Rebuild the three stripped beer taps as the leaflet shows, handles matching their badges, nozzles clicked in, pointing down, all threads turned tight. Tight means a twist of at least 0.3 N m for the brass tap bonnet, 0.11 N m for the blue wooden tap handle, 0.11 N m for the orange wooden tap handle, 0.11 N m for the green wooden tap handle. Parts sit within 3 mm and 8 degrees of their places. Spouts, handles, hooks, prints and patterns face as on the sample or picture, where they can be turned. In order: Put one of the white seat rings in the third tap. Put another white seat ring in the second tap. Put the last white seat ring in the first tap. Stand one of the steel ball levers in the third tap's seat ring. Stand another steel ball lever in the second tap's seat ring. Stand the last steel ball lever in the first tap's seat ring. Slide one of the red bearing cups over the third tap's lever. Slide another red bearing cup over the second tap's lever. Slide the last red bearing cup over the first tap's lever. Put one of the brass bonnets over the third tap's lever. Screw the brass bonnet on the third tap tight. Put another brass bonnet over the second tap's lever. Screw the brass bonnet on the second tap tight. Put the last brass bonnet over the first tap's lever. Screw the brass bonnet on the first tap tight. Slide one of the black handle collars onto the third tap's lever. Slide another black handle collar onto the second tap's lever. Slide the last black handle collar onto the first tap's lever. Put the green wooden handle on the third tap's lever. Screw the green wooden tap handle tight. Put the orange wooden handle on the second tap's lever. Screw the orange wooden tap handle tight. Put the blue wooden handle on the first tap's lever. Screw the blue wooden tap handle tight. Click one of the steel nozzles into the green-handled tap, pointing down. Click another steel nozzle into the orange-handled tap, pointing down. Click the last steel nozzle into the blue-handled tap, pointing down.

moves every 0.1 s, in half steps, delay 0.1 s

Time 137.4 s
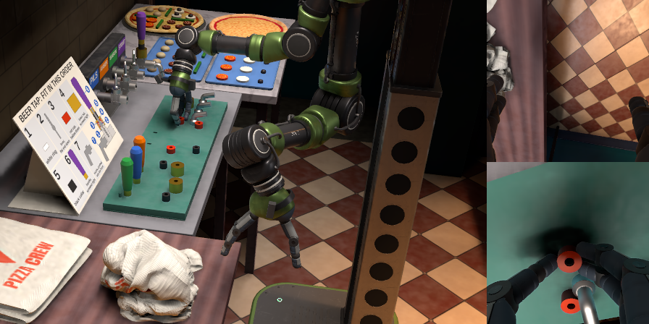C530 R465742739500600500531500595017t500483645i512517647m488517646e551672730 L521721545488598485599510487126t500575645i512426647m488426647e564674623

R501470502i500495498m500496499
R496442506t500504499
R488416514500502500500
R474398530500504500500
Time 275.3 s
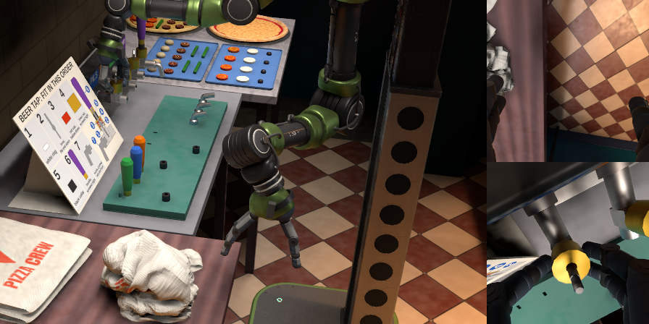C530 R418715733508599515546483587030t500476645i512523647m488523647e507648730 L521721545488598485599510487126t500575645i512426647m488426647e564674623

R503498501500456500500t500497500i500503500m500503500
R504498501502416499500t500497500i500503500m500503500
R506498500500386500500t500497500i500503500m500503500
R508500499500374500500m500503500
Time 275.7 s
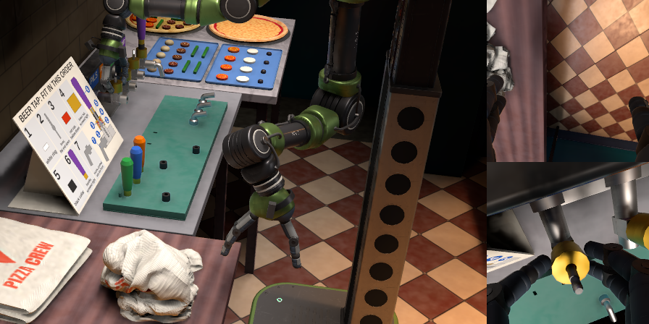C530 R418715733503598518518482597036t500473645i512526647m488526647e504644731 L521721544488598485599510487126t500575645i512426647m488426647e564674623

R508498499499372498500
R506498500499372498500
R506496500499372498500
R507496502499372498500
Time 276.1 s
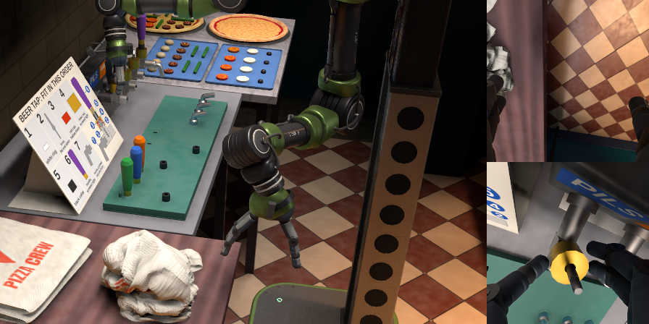C530 R418715733490598515446482582040t500471645i512528647m488528647e497636731 L521721544488598485599510487126t500575645i512426647m488426647e564674623

R507496502500374500500
R507498502500374500500
R505498503500372500500
R505498503499372498500
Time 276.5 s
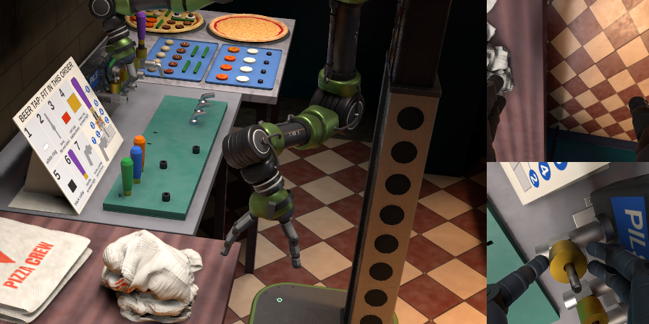C530 R418715733483598504404482523040t500471645i512528647m488528647e494631729 L521721544488598485599510487126t500575645i512426647m488426647e564674623

R503496503499372498500
R503496503499372498500
R503498503500372500500
R503498503500372500500
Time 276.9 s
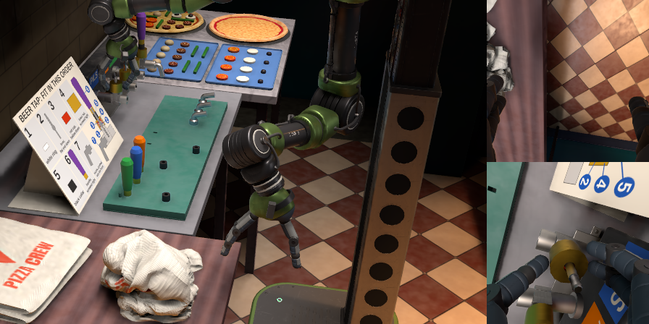C530 R418715734485598491415482450040t500471645i512528647m488528647e495634726 L521722544488598485599510487126t500575645i512426647m488426647e564674623

R501498504500372500500
R501498502503372501500
R501500502503372501500
R500500500501374502500
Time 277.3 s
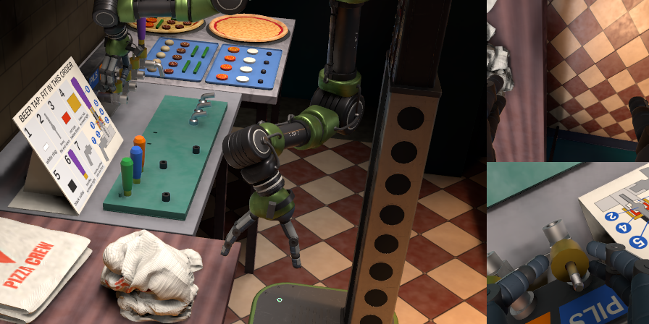C530 R418715734496598483473482405040t500471645i512528647m488528647e502642725 L521721544488598485599510487126t500575645i512426647m488426647e564674623

R500498500500374500500
R500498500500372500500
R500498500500372500500
R500498500501380502500
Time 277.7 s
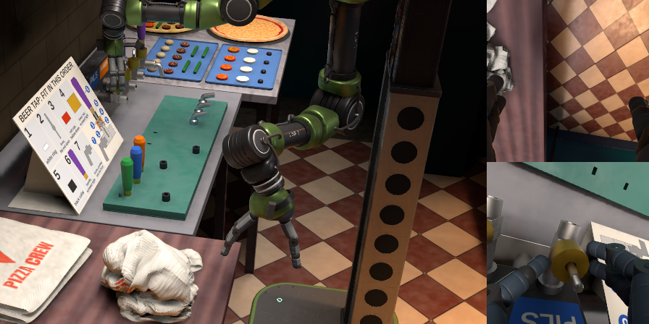C530 R418715734509598484546482413040t500471645i512528647m488528647e508648725 L521721544488598485599510487126t500575645i512426647m488426647e564674623

R500498500501416502500
R501498502501456502500
hold
hold
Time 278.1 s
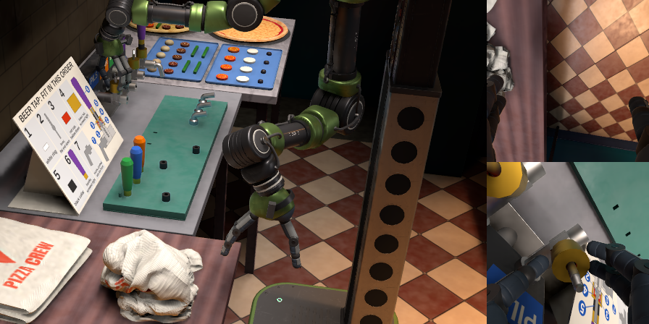C530 R417715734514598490580483443040t500471645i512528647m488528647e510650726 L521721544488598485599510487126t500575645i512426647m488426647e564674623

hold
Rt500503501i500495500m500495500
R503498501500502500500t500504501m500494500
Rt500504500i500495500
R504500501500504500500t500506500i500499500m500494500
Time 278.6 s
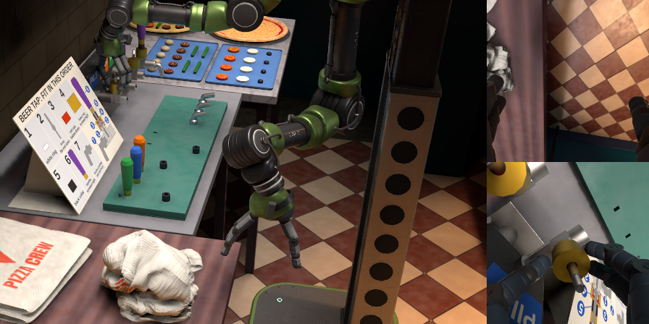C530 R417714734514599490580483443034t500474646i512525647m488525647e510651726 L521721544488598485599510487126t500575645i512426647m488426647e564674623

Rt500502499i500498499m500498499
R503500501500510500500t500507498i500494498m500494498
R504500501500544500500t500512496i500489497m500490497
R505498503500584500500t500516494i500487496m500487496
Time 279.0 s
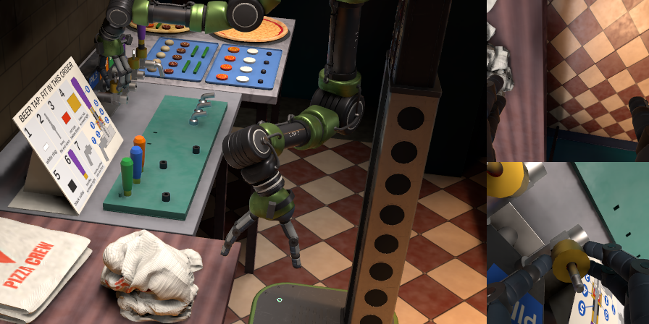C530 R417715734514599490578483440031t500476645i512524646m488524647e510650725 L521721544488598485599510487126t500575645i512426647m488426647e564674623

R505498503500614500500
R507498502500624500500i500489497
R507498502500628500500
R506498500500628500500
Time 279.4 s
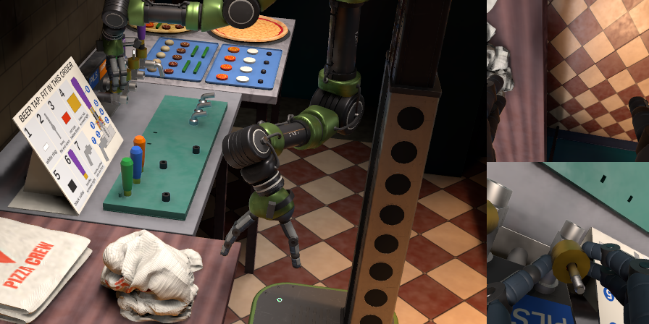C530 R418715734504598483526482405029t500477645i512523646m488522647e505646725 L521721545488598485599510487126t500575645i512426647m488426647e564674623

R506498500500628500500
R506498498500628500500
R506498498499628498500
R505498496499626498500
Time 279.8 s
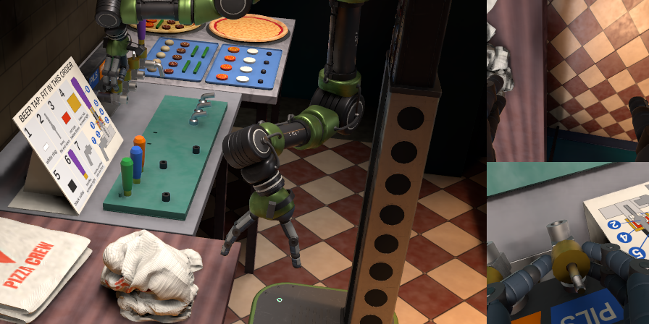C530 R418715734491598485453482414029t500477645i512523646m488522646e499639725 L521721545488598485599510487126t500575645i512426647m488426647e564674623

R505498496499626498500
R505498496500628500500
R503498497500628500500
R503498495500628500500
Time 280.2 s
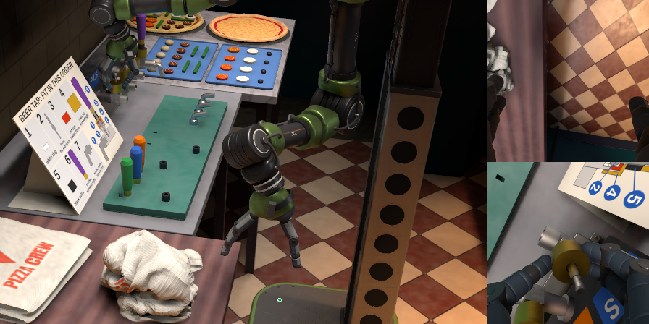C530 R418715734483598495406483470029t500477645i512522646m488522646e494632727 L521721545488598485599510487126t500575645i512426647m488426647e564674623

R501498496498628501500
R501498496498628501500
R499498496499628503500
R499498496499628503500
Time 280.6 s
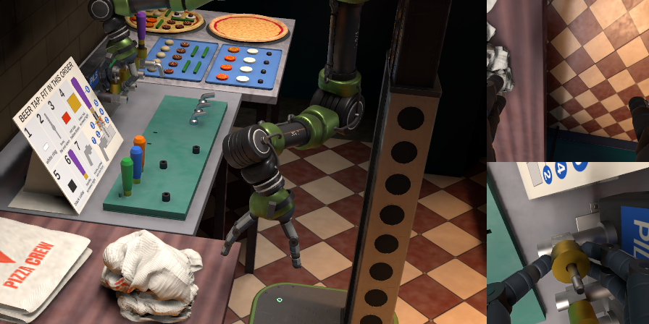C530 R418715733485599508411483543029t500477645i512522646m488522646e495632730 L521721545488598485599510487126t500575645i512426647m488426647e564674623

R497498497499628503500
R497498499498628501500
R497498499498628501500
R498498501500628500500
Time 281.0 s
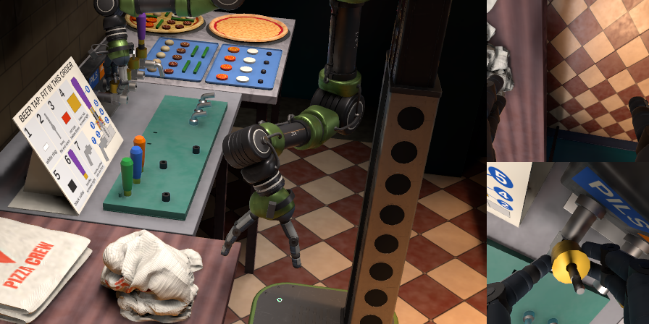C530 R418715733494598516465483592029t500477645i512522646m488522646e500640731 L521721545488598485599510487126t500575645i512426647m488426647e564674623

R496498501501628502500
R498498501501620502500
R498498501499584503500
R500498500499544503500
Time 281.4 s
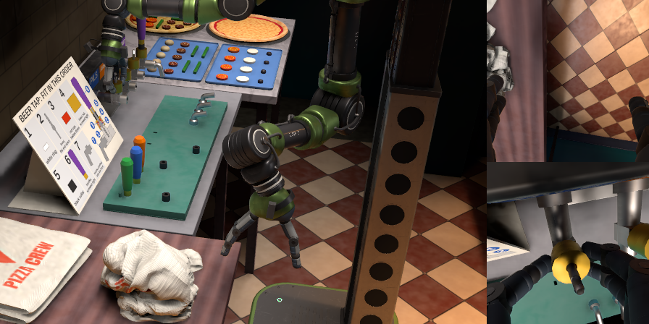C530 R418715733507598516536482591029t500477645i512522646m488522646e506647730 L521721544488598485599510487126t500575645i512426647m488426647e564674623

hold
hold
hold
Rt500511497i500492498m500491497
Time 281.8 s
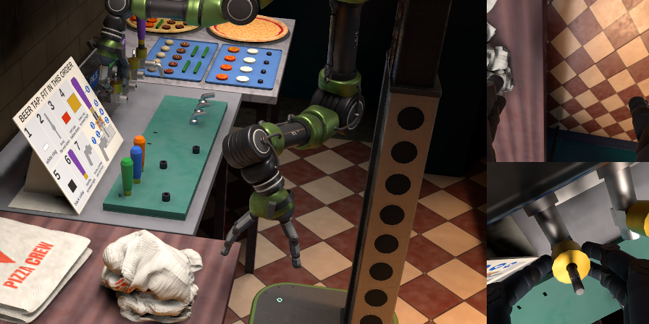C530 R418715733508599515547483587029t500477645i512523646m488523646e507648730 L521721545488598485599510487126t500575645i512426647m488426647e564674623

R503498501502498499500t500504499i500497499m500497499
R503498501502496499500t500499500i500501500m500501500
R503498501500488500500t500498500i500502500m500502500
R504498501500454500500t500497500i500503500m500503500
R504498501500414500500t500497500i500503500m500503500
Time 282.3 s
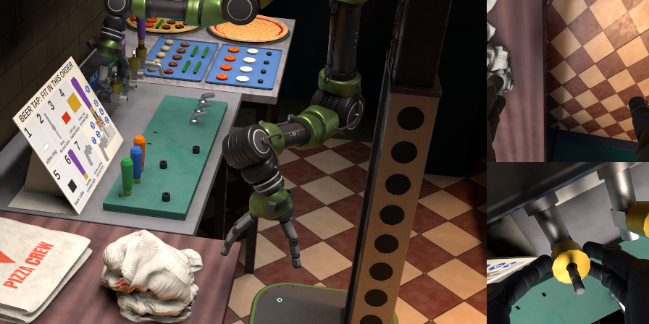C530 R418715733507599516543483588033t500475645i512525647m488525647e507647730 L521721544488598485599510487126t500575645i512426647m488426647e564674623

R506498500499384498500
R506498500499374498500m500502500
R506498500499370498500t500499500i500501500
R508498499500370500500
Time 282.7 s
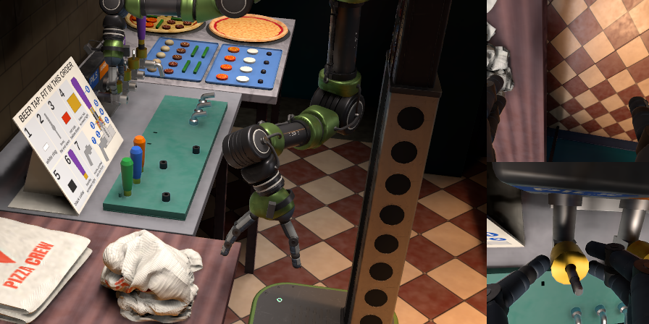C530 R418715733496598517480482596038t500472645i512527647m488527647e500640731 L521721545488598485599510487126t500575645i512426647m488426647e564674623

R509498501500370500500
R507496502499370498500
R505496503499370498500t500499501
R505496503499370498500
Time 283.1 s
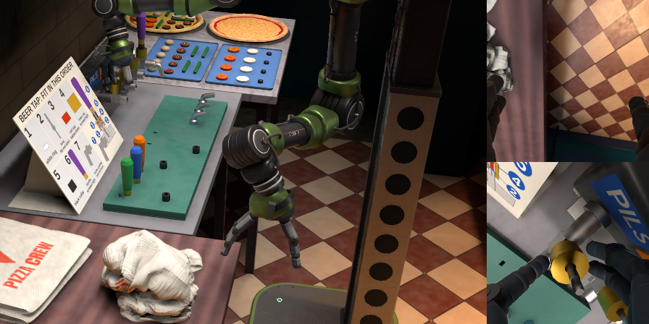C530 R418715733485598510418482555039t500472645i512527647m488528647e494632730 L521721544488598485599510487126t500575645i512426647m488426647e564674623

R507498502499370498500
R505496503500370500500
R505498503500370500500
R503498503500370500500
